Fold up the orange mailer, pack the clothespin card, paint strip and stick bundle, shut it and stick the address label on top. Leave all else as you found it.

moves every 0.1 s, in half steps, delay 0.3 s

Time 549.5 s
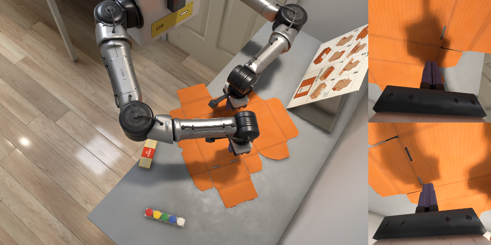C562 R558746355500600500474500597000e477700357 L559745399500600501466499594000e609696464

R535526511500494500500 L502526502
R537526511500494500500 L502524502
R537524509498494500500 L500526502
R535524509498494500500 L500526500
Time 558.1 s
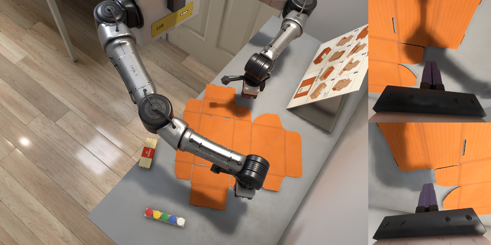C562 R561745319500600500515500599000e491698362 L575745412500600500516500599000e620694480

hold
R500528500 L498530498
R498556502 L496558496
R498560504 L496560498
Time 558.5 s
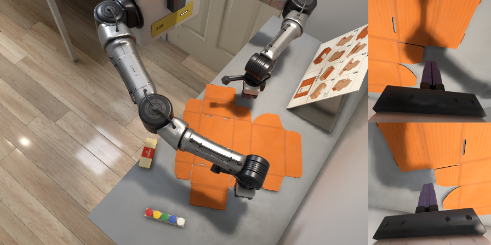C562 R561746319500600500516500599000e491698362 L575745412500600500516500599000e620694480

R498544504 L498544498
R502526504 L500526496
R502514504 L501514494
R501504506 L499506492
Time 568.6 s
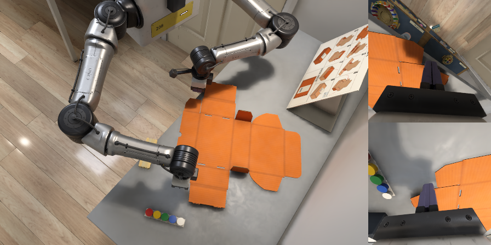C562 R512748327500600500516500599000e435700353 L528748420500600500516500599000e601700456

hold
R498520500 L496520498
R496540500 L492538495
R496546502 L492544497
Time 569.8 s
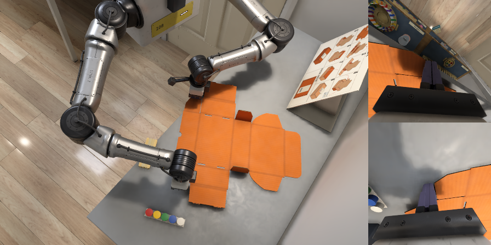C562 R512758328500600500516500599000e435704354 L527758418500600500516500599000e599706455

R501480508 L499480492
R503476510 L499474492
R503476510 L499474490e499478494
R503478512 L497476488498500500500
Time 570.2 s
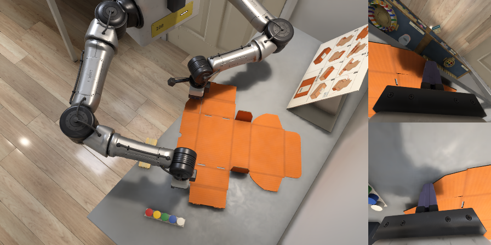C562 R512757329500600499516501599000e434704354 L526757417500600501516499599000e599705455

R503482510 L499480490
R500500496 L499498506
R498518480 L502518522
R497530484 L502530520
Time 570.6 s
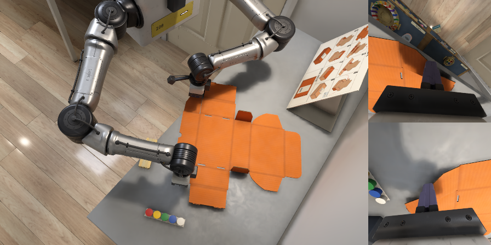C562 R512752330500600499516501599000e434702354 L526752416500600501516499599000e598702453

R498530498 L502532504
R501514510 L499512490
R503490514 L497490484
R503474514 L498476482
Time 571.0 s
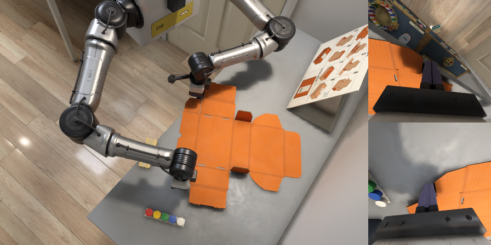C562 R512756328500600500516500599000e435703354 L527756419500600500516500599000e599703455

R503470516 L498470482
R504472522 L498468480
R504474526 L496470474
R507474539e498484498 L495472463
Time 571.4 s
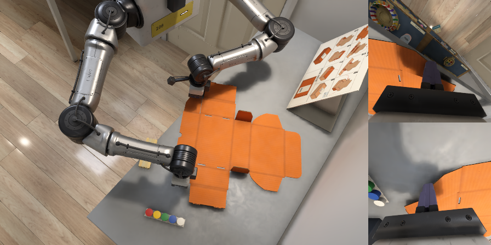C562 R512753330500600499516501599000e434703354 L526754416500600501516499599000e598703454

R508476549 L494474453
R509484557 L493482443
R509490557 L491490443
R509498557 L491498445
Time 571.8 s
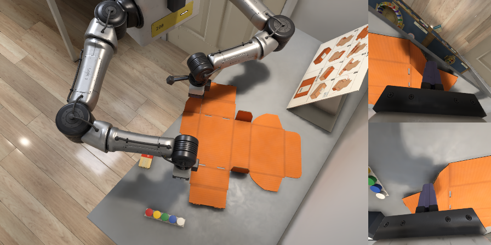C562 R513746335500600499516501599000e433700354 L525746411501600500516499599000e597699451

R507510555 L491510445
R506522551 L492522449
R506532545 L494532457
R505544537 L495542467e477516488
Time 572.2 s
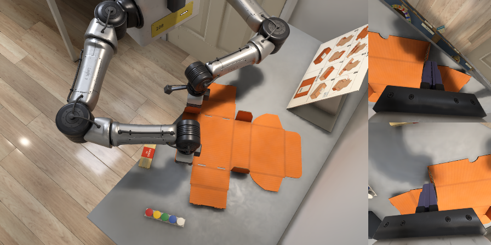C562 R515745347500600499516501599000e433699354 L523745398500600500516500599000e591697447

R504546526 L496546476e483516492
R503530514 L497532488
R500506504 L500506498
R499470494 L502468504
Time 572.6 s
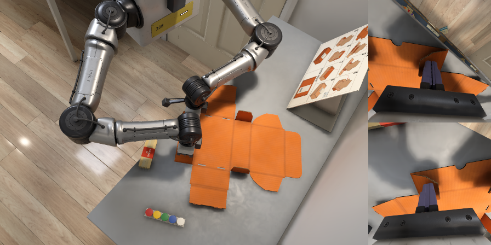C562 R516753356500600500516500599000e434703354 L522753390500600500516500599000e584700443

R499442488500498500500 L503440508500502500500
R501444490500484500500 L503440506500516500500
R500464496500470500500 L508456503500530500500
R500476500500464500500 L510468501500536500500
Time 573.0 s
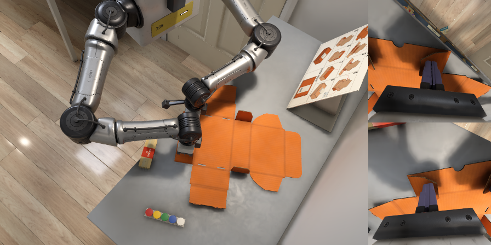C562 R516751356500600500516500599000e434703354 L522751390500600500516500599000e584701443

R500478502498462500500 L512470499500538500500
R500478502498462500500 L516474495500538500500
R500478502500462498540e500480498 L523478492500538500540
R501480506500462498540e500482498 L529484490500538500540
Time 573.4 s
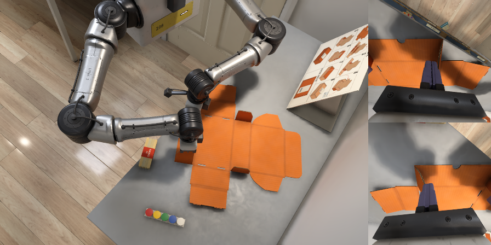C562 R516743356500600500494500600000e434700354 L524741390500600500537500593000e586695443

R501480512498462500540e504488498 L533490491500538500540
R502486518498462500540e502498500 L533496491502538500540
R502492520500462500540e500500500 L533500491500538500540
R502496522500462500540e504496498 L533502489500538500540
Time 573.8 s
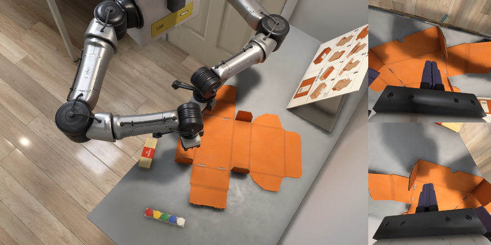C562 R516738357501600499466501594000e434697353 L529737388500600499562501579001e588692444

R502500522500462500540 L533502489500538500540e513496509
R502504522498462498540 L531498489500538500540
R504510518498462498540 L533498489500538500538
R503516514500462500540 L533506491500538500500
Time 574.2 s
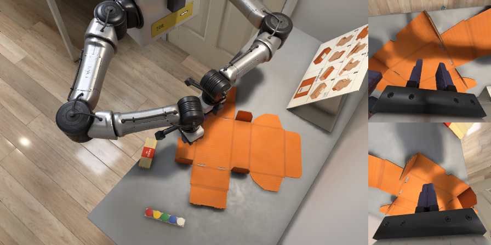C562 R517737361502600499441502581004e435696353 L536737386500600500582500558036e591692446

R501520512500462500540 L531510491500538500500
R501522508500462500540 L525516492500538500500
R500522502498462500540 L519524494500538500500
R500522500498462500540 L512530495500538498500
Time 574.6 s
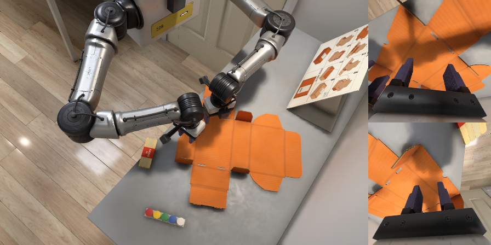C562 R517739365503600499420503560040e435697353 L543737384499600500595500532072e593691448

R500524500500462498532 L506532499500538498500
R500524500500462498500 L500534500498538500500
R500520500498466500500 L500532500498534500500e500510502
R500512500498480500500 L500520500500522500500
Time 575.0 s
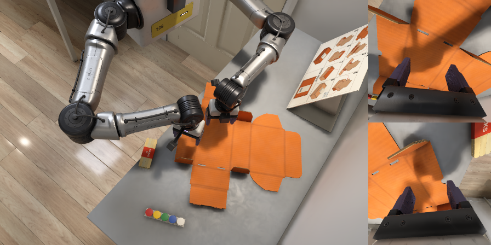C562 R518744365503600499406504535076e435699353 L547743382500600500600500504079e594693449

R500504500500492500500
L500502500
hold
R500500500
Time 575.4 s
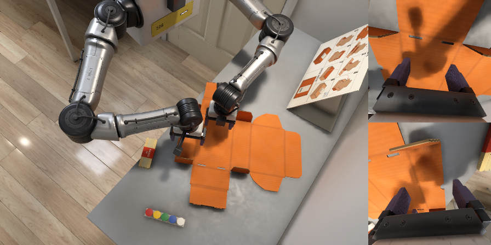C562 R518747365504600499401504516094e435700354 L547748383500600500599500484079e594696449

hold
R502500500 L500498500
hold
L502498500
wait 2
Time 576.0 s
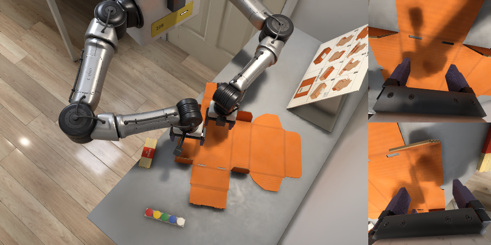C562 R518747365504600499401504516094e435700354 L547748383500600500599500484079e594696449

hold
R504512500 L500532498500498500500
R506524499 L502560496
R506532499 L502552500
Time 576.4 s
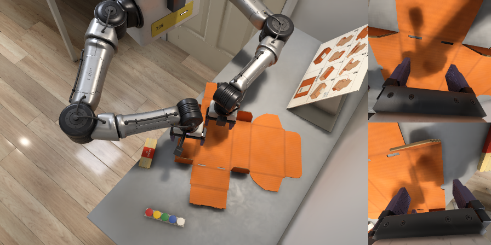C562 R518747365504600499401504516094e435700354 L547748383500600500599500484079e594696449

R506530499 L500524500
R504528498 L500512498
R504524498 L500510498
R504520500 L500514500
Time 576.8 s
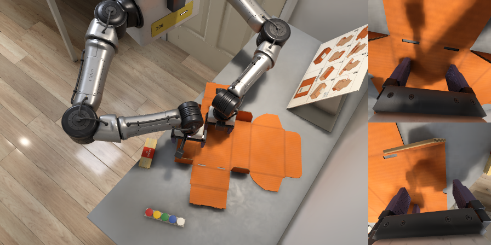C562 R519753365504600499401504516094e436702354 L547757382500600500599500485079e593701449

R506514501 L500518502
R508506499 L498518502
R508500499 L494518501
R510500499
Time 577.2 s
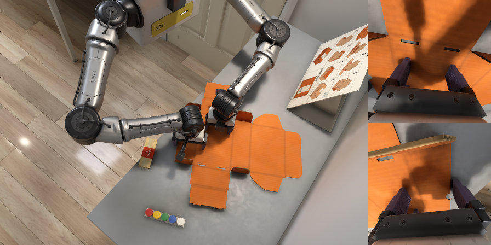C562 R520757365504600499401504516094e437704354 L547757382500600500599500485079e593702449

R510498499
R510490499
R510482501
R512476501
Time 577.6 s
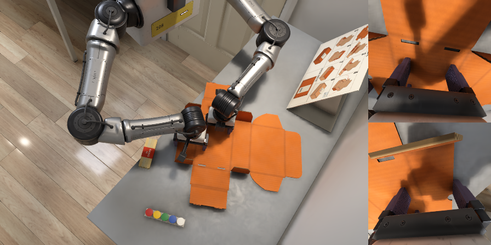C562 R521758365503600499401503515094e439705354 L547757382500600500599500485079e593702449

R512476501500500496500
R514478501
R514478501
R516476501
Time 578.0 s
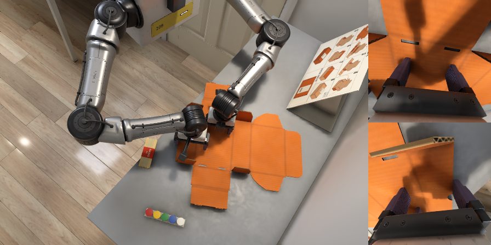C562 R521755364502600499401503515094e439704354 L547757382500600500599500486079e593702449

R514480503
R495500506
R479522508
R479534506
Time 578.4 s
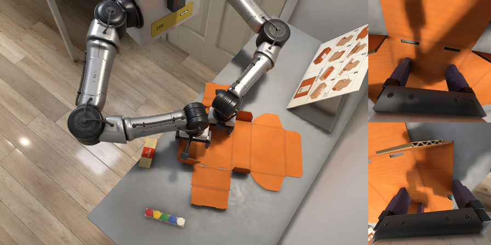C562 R523751364503600499401503515094e440702353 L547757382500600500599500486079e593702449

R492532501
R506512499
R514488499
R512476499
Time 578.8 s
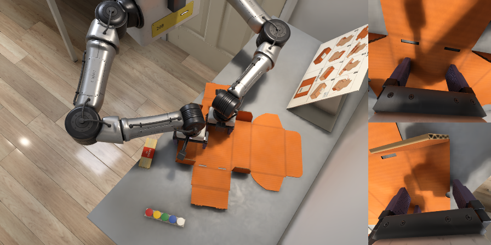C562 R520755365504600499401504515094e437704354 L547757382500600500599500486079e593702449

R514474499
R516476499
R518476500
R522476498
